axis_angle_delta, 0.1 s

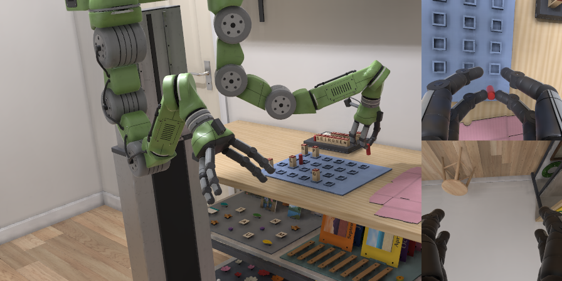R 567 -239 1083, 71 0 -71, 0 100 0, 126, tips 18 -74 147, 18 74 147, -18 74 147, -18 -74 147. L 274 562 907, -30 12 -95, -6 99 14, 23, tips 18 20 147, 18 -20 147, -18 -13 145, -18 12 145. Base. Camera 1446 -980 1518, -76 58 -28, 63 77 -10

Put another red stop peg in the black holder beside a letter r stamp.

right position: 0.0 0.0 0.0; rotation: 0.94 0.27 0.22 0.1
left position: -4.0 3.3 0.5; rotation: -0.47 0.84 0.27 0.4; gripper: 2.3; thumb: 0.0 0.0 0.0; index: 0.0 0.0 0.0; middle: 0.0 1.4 -0.6; ring: 0.0 -1.3 -0.5
base: 0.0 0.0 0.0
